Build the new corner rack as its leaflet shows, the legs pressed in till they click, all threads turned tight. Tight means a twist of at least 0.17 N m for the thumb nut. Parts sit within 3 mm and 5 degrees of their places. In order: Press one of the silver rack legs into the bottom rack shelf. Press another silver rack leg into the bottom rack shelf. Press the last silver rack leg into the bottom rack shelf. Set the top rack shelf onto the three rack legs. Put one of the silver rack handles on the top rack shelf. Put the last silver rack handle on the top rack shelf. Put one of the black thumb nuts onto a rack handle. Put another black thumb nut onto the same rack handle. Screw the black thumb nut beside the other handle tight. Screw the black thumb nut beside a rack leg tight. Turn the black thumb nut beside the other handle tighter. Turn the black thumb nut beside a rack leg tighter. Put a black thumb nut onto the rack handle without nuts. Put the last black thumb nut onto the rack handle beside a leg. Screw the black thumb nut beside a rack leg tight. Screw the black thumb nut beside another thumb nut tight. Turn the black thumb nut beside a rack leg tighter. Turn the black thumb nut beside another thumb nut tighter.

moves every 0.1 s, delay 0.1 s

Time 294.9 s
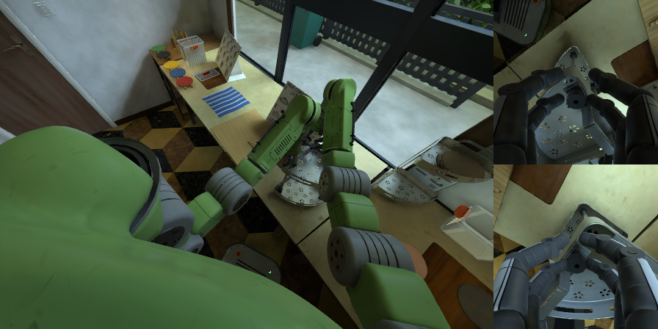C558 R576646368500600500585500447000t518490644i518506643m482518646r482483646e563600293 L541645344500600500479500598028t518522647i518478647m482477647r482523647e489604291

R505499493500553500500i500491496m500480492 L503500491500445500500e502503498
R504499492499553500500t500502499i500498499m500484494r500514494e502500501 L505500492500445500500r500499500e503499499
R503499491500553500500t500495502i500508503m500495498r500504498e502506497 L506499493500445500500t500494500i500505500m500505500r500495500e504499500
R501499490500554500500t500494502i500509503m500496499r500503499e500505498 L507500495500445500500e505500502
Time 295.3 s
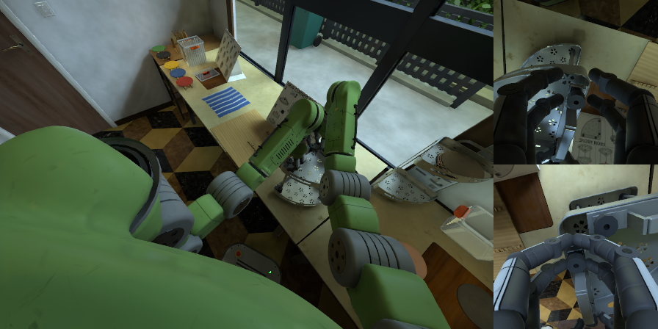C558 R578646365500600500521500402000t518490644i518504642m482517646r482482646e564604291 L544645341500600500414500551027t518521647i518478647m482478647r482522647e490606290

R500499492500542500500t500494502i500508503m500497499r500503499 L506500497500457500500t500494500i500506500m500505500r500495500e504499502
R500499495500521500500t500494501i500508502m500500499r500501499 L503499498500478500500t500496500i500505500m500505500r500495500
Rt500493501i500510502m500503500r500498500 Lt500498499i500502499m500502499r500497499
Rt500493501i500510501m500505500r500497500 Lt500495498i500507497m500509497r500491497
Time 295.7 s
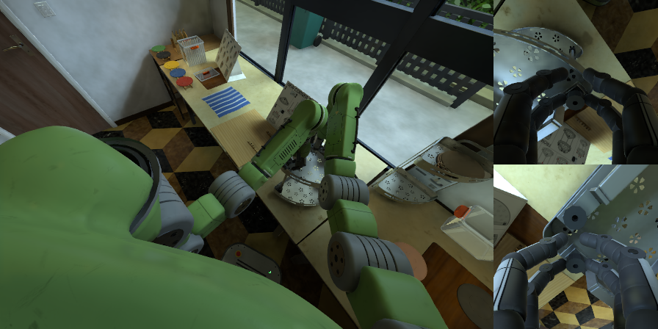C558 R578646363500600500482500402017t518482646i518515645m482519646r482480646e564605290 L545645340500600500401500513014t518515647i518484647m482481647r482519647e490605291

R500495500499487500500i500508501r500497500 L497499500500514500500t500491496i500513494m500516494r500484494
R499489503500466500500e501489507 L494499501500536500500t500488495i500517493m500520492r500480492
R498487506500451500500e500488508 L493499502500550499500m500520492r500480491
R497493506500447500500 L493499503500554499500t500496498i500507497m500519492r500481492e497496501
